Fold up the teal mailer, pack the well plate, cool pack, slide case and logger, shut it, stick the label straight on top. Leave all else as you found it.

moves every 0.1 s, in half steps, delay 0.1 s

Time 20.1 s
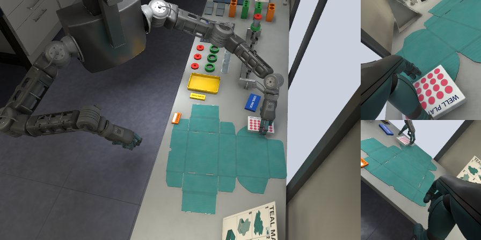C554 R441745398500600500600500493030t516516607i516578608m506544574r490540566e330718406 L595787453500600500513500599096t515512623i524395624m506394625r490460566e543720542

hold
hold
hold
Lt500495501i500507501m500505500
Li500508501
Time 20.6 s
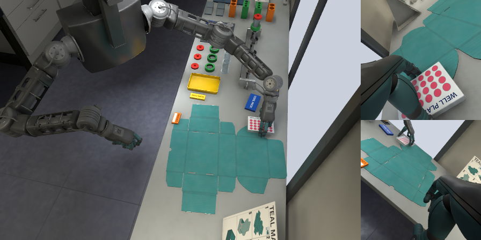C554 R441745398500600500600500493030t516516607i516578608m506544574r490540566e330718406 L595787454500600500513500599096t515512623i524395624m506394625r490460566e543721541

Li500507501m500505500
Lt500493500i500505500m500505500
Li500505500m500505500
Lt500494500i500499500m500505500
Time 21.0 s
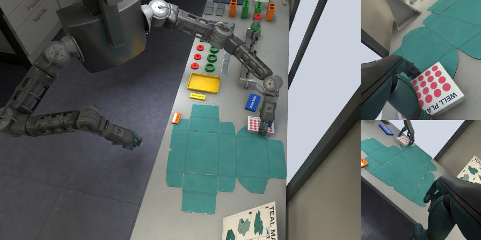C554 R441745398500600500600500493030t516516607i516578608m506544574r490540566e330718406 L595787454500600500513500599090t515506624i524403626m506400625r490460566e543721541

Lt500500501i500498500m500505500
Lm500505500
Lt500492501i500504500m500502500
Lt500481501i500508501m500505500r500499498
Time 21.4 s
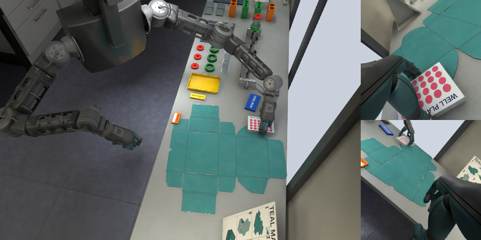C554 R441745398500600500600500493030t516516607i516578608m506544574r490540566e330718406 L595787454500600500513500599086t515504625i524403625m506405625r490460566e543721541

Lt501473500i499512501m500509500r500500497
Li499512501m500512499r500500497
L500494500i499513501r500500497
L497462501r500500497e507480517
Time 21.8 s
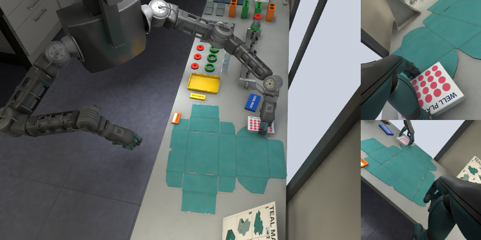C554 R441745398500600500600500493030t516516607i516578608m506544574r490540566e330718406 L595787454500600500513500599081t515500625i524404625m506404625r490460563e543721541

L496432503500496500500m500512500r500500497e515464528
L492432512500482500500r500500497e513462554
L479452523500468500500e505472577
L462478534500454500500r500499497e500472592
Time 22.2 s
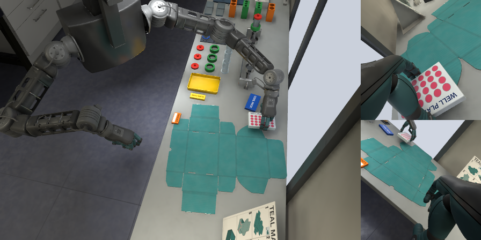C554 R441745398500600500600500493030t516516607i516578608m506544574r490540566e330718406 L594777454501600500507500600081t515500625i524404625m506404625r490460560e545715548

L454496541500444500500
L451502542499440502500
L452500541496440503500t500477499r500499499
L452502541499438502500e485486560
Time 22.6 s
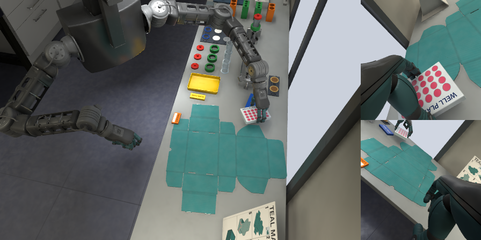C554 R441745398500600500600500493030t516516607i516578608m506544574r490540566e330718406 L586774463501600501469499595081t515500625i524404625m506404625r490459557e544709567

L451502542499436502500e486494545
L451500542499436502500r499499499e489490535
L453498543498434499500
L455500544498434499500
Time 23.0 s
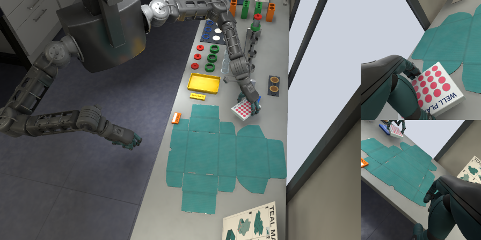C554 R441745398500600500600500493030t516516607i516578608m506544574r490540566e330717406 L575775472500600501430499572081t515500624i524404625m506404625r490458556e541706577

L455500544500434500500
L455500544500434500500
L453502543500434500500
L466502532502454501500
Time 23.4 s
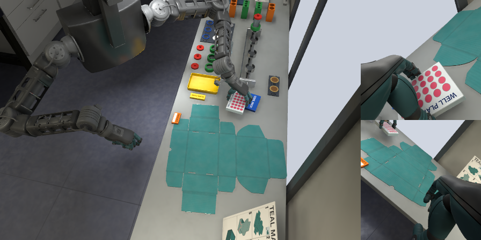C554 R441745398500600500600500493030t516516607i516578608m506544574r490540566e330718406 L564775483501600500403501525081t515500624i524404625m506404625r489457555e540706579

L486500513501480503500
L499500502
hold
hold
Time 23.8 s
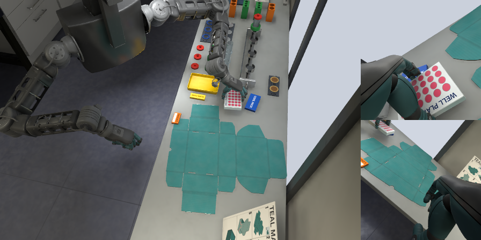C554 R441745398500600500600500493030t516516607i516578608m506544574r490540566e330718406 L561775487500600500400500510081t515500624i524404625m506404625r489457555e541707579

hold
L500524500
L500548500
L497552501
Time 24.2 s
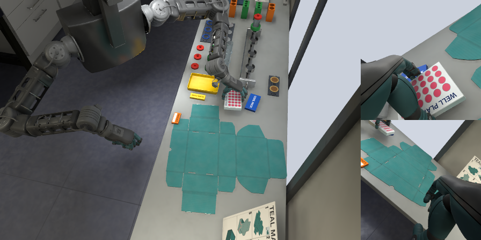C554 R441745398500600500600500493030t516516607i516578608m506544574r490540566e330718406 L561778487500600500401500510081t515500624i524404625m506404625r489457555e541709578

L500540500
L502530501
L500524500
L500514500
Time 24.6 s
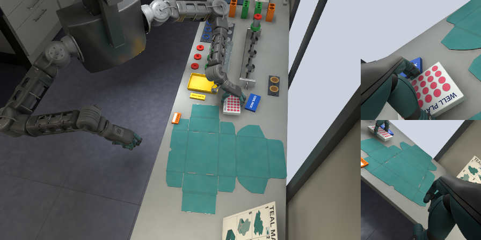C554 R441745398500600500600500493030t516516607i516578608m506544574r490540566e330718406 L561787487500600500401500510081t515500624i524404625m506404625r489457555e540712577

hold
hold
hold
hold
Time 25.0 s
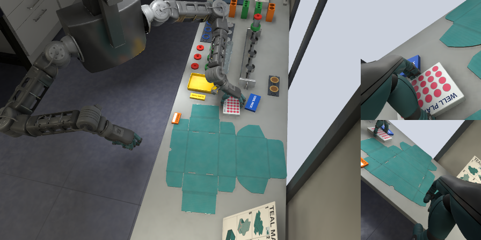C554 R441745398500600500600500493030t516516607i516578608m506544574r490540566e330718406 L561788487500600500401500510081t515500624i524404625m506404625r489457555e540712577

Lt501483501i499509501m500509500
Lt500494500i500503500m500503500
Lt500501500i500499500m500499500
L500500500t500503500i500497500m500497500
Lt500505500i500497501m500495500
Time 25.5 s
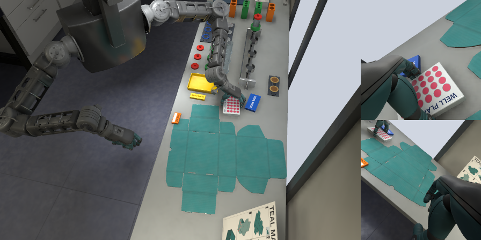C554 R441745398500600500600500493030t516516607i516578608m506544574r490540566e330718406 L561788487500600500401500510084t515502624i524403625m506403625r489457555e540712577

Lt500511499i500491499m500490500r500502504
Lt500509499i500494499m500493500r500501505
Lt500505499r500500507
Lr501501506
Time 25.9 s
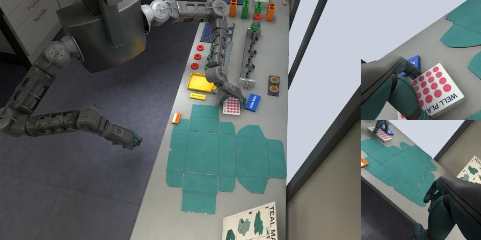C554 R441745398500600500600500493030t516516607i516578608m506544574r490540566e330718406 L561788487500600500401500510096t515512623i524395625m506394625r489458559e540712577

Lr501501505
L500498500
L500494500
L500484500r500500501
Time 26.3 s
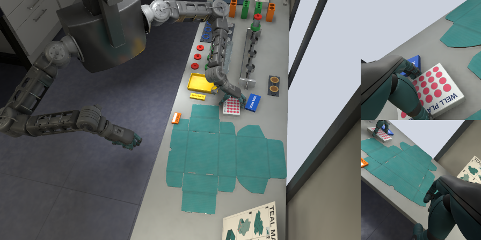C554 R441745398500600500600500493030t516516607i516578608m506544574r490540566e330718406 L561788487500600500401500510096t515512623i524395624m506394625r490459565e540712577

L500452500
L498422499501502498500
L490418497500514500500
L479434493500528500500
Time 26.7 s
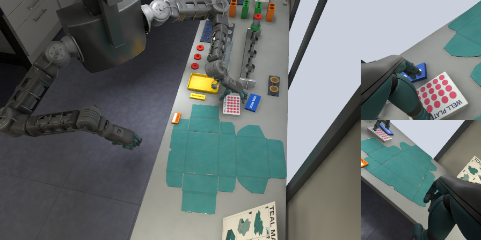C554 R441745398500600500600500493030t516516607i516578608m506544574r490540566e330718406 L561776486501600500401500512096t515512623i524395624m506394625r490459566e540708578

L463458490500546500500
L451476486502560501500
L445484485502568501500
L443486484499572502500
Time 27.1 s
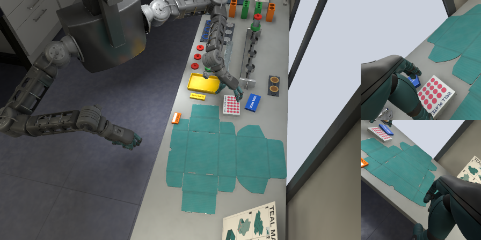C554 R441745398500600500600500493030t516516607i516578608m506544574r490540566e330718406 L553768484501600501412500547096t515512623i524395624m506394625r490459566e539702584

L442488486499572502500
L442490486499572502500
L443490484499572502500
L445490485500572500500
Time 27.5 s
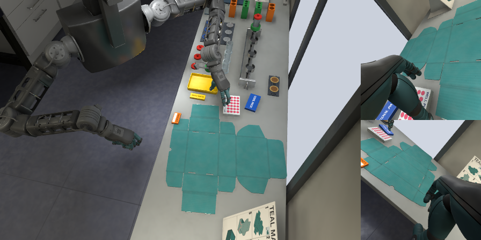C554 R441745398500600500600500493030t516516607i516578608m506544574r490540566e330718406 L540765481500600500448500585096t515512623i524395624m506394625r490459566e536696590

L445488485500572500500
L445488485499572502500
L445488485499572502500
L445490485500574500500
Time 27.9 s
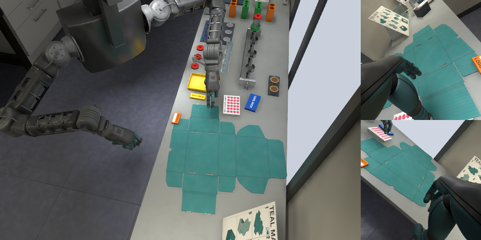C554 R441745398500600500600500493030t516516607i516578608m506544574r490540566e330718406 L528762478500600500499500600096t515512623i524395624m506394625r490459566e536696590

L443490484500574500500
L443488484500574500500e520528456
L445488485502572501500e522528448
L445488485502572501500
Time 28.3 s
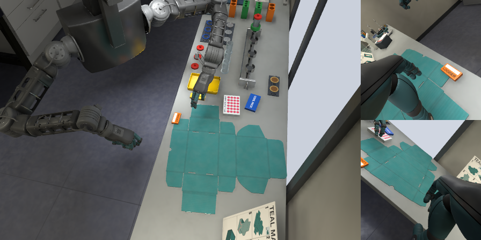C554 R441745398500600500600500493030t516516607i516578608m506544574r490540566e330718406 L516760474500600500551500586096t515512623i524395624m506394625r490459566e539701584

L445490485500572500500
L449490485500568500500
L469492491500544500500
L488496496
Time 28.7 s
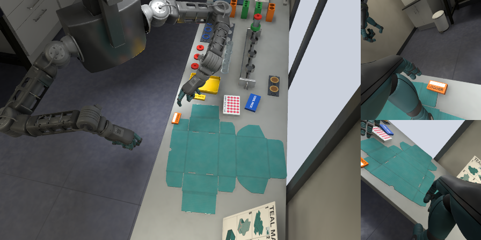C554 R441745398500600500600500493030t516516607i516578608m506544574r490540566e330717406 L504757471500600500587500549096t515512623i524395624m506394625r490459566e544709568

hold
hold
hold
B503497506
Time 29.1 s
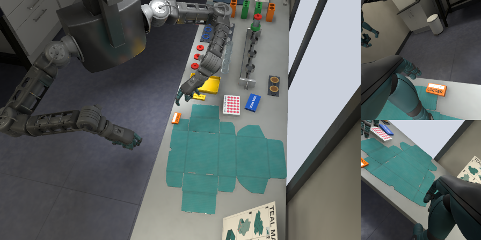C554 R441745398500600500600500493030t516516607i516578608m506544574r490540566e330717406 L504757471500600500587500549096t515512623i524395624m506394625r490459566e544710568

B508491516
B513484527
B518478538
B523472548
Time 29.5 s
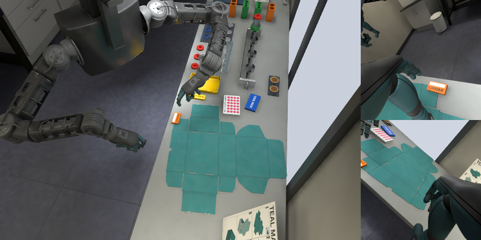C554 R448745393500600500600500501030t516516607i516578608m506544574r490540566e337717393 L505757471500600500583500555096t515512623i524395624m506394625r490459566e538710570

B527465557
B529458565
B530453571
B530448575
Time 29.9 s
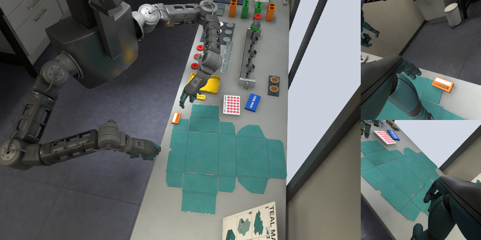C554 R463745384500600500599500517030t516516607i516578608m506544574r490540566e350717370 L507757469500600500573500568096t515512623i524395624m506394625r490459566e526710572

B528444578
B525441580
B521440580
B517441578
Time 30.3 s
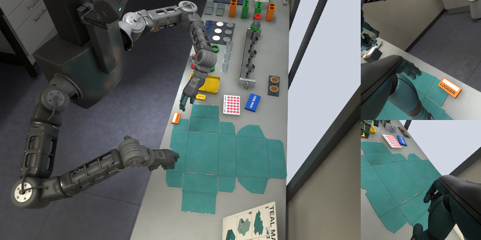C554 R482745374500600500592500539030t516516607i516578608m506544574r490540566e376717335 L505757467500600500555500583096t515512623i524395624m506394625r490459566e500710572

B513443574
B509447568
B505452561
B502459554
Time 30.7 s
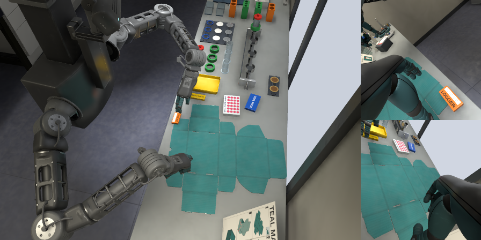C554 R496745369500600500580500560030t516516607i516578608m506544574r490540566e406717304 L496757466500600500534500594096t515512623i524395624m506394625r490459566e464710565

B501467545
B500475534
B499483523
B499491512
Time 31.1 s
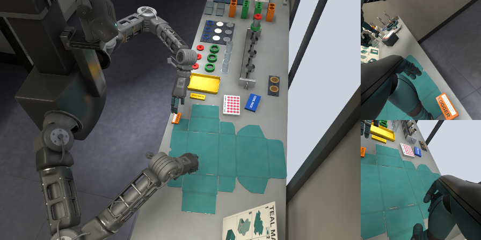C554 R501745369500600500574500568030t516516607i516578608m506544574r490540566e417717296 L491757465500600500525500597096t515512623i524395624m506394625r490459566e450710561

hold
hold
hold
hold
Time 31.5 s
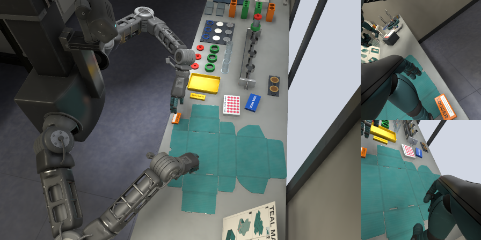C554 R501745370500600500573500569030t516516607i516578608m506544574r490540566e420717294 L491757466500600500523500597096t515512623i524395624m506394625r490459566e447710560

hold
hold
hold
R538524504505480498500 L498544504500498500500t500496502i500503501
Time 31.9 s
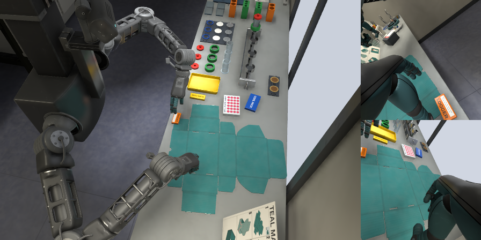C554 R501745370500600500573500569030t516516607i516578608m506544574r490540566e420717294 L490757466500600500523500597096t515512623i524395624m506394625r490459566e447710560

R577550508509460496500 L495580506500496500500t500497501m500503500
R594560510512452495500 L496562507i500502501
R594558510512450495500 L498520504
R593558507510450494500
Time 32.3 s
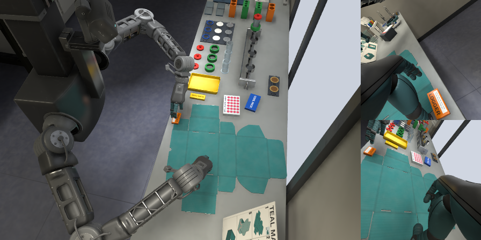C554 R517755371501600507551493586030t516516607i516578608m506544574r490540566e428724300 L490769467500600500522500598096t515509624i524397625m506397625r490459566e445712560

R592556509510452494500 L500500500
R584552507510458494500
R575548507507462495500
R559538503505470496500
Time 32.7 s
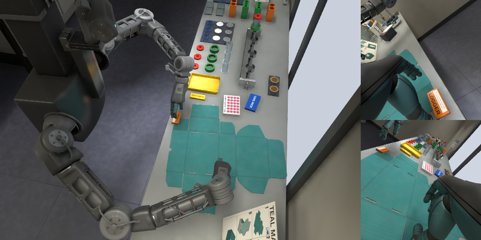C554 R536766373502599515520485597030t516516607i516578608m506544574r490540566e446730317 L490769467500600500522500598096t515509624i524398625m506397625r490459566e445712560

R531520500504484497500
hold
hold
hold
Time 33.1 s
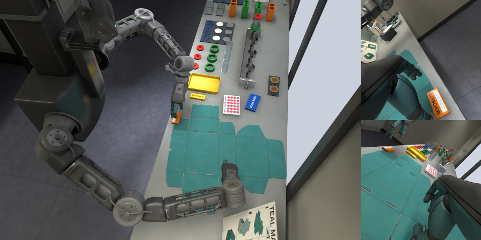C554 R541770373501598518509482598030t516516607i516578608m506544574r490540566e455729327 L490769467500600500522500598096t515509624i524398625m506397625r490459566e445712561

hold
hold
L502500501
hold
hold
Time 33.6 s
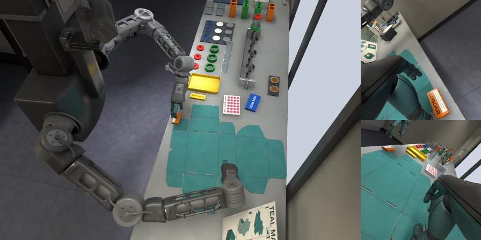C554 R541770373501598517509482598030t516516607i516578608m506544574r490540566e455729327 L490769467500600500522500598096t515509624i524398625m506397625r490459566e445712561

hold
L499534497
L499566493500502500500
L499572493
R500500500 L500560496498502499500
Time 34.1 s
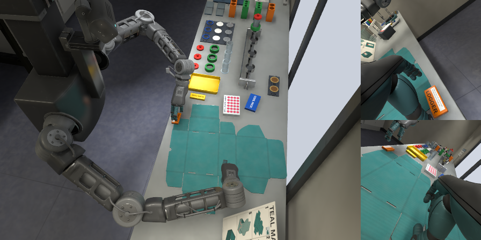C554 R541770373501598517510482598030t516516607i516578608m506544574r490540566e455729327 L490776466500600500522500598096t515509624i524398625m506397625r490459566e446715559

L500548500
L498540499
L500522500
L500508500
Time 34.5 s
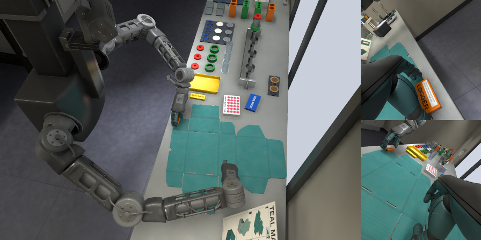C554 R541770373501598517510482598030t516516607i516578608m506544574r490540566e455729327 L490788465500600500523500597096t515509624i524398625m506397625r490459566e446720558

hold
hold
Lt500493501i500503500m500505500
hold
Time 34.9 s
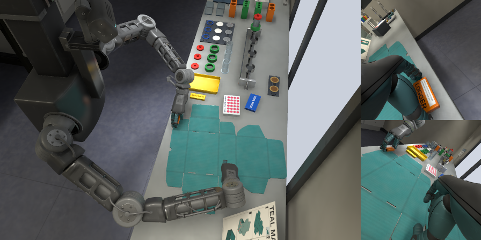C554 R541770373501598517510482598030t516516607i516578608m506544574r490540566e455729327 L490788466500600500523500597094t515508624i524399626m506398625r490459566e446720558

Lt500494500i500503500m500505500
Lt500497500i500504500m500505500
Lt500497500i500504500m500505500
Lt500496500i500504500m500505500
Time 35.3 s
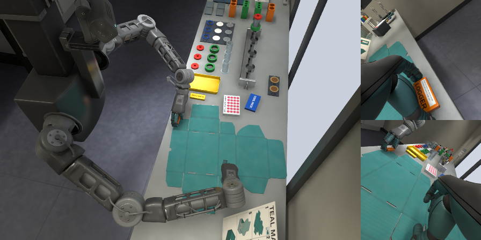C554 R541770373501598517510482598030t516516607i516578608m506544574r490540566e455729327 L490788466500600500523500597083t515501625i524403626m506404625r490459566e446720558

Lt500496500i500503500m501505500
Lt500496500i500504500m501505500
Lt500496500m500505500
Lt500496500i500503500m500505500
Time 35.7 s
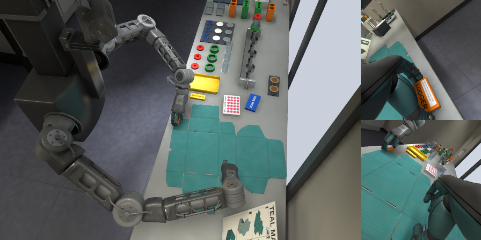C554 R541770373501598517510482598030t516516607i516578608m506544574r490540566e455729327 L490788466500600500523500597072t515497625i523408626m507410625r490459566e446719558

Li500503500m500505500
Lt500501500i500503500m500500499
Li500504500m500499500
Lt500501500m500499500
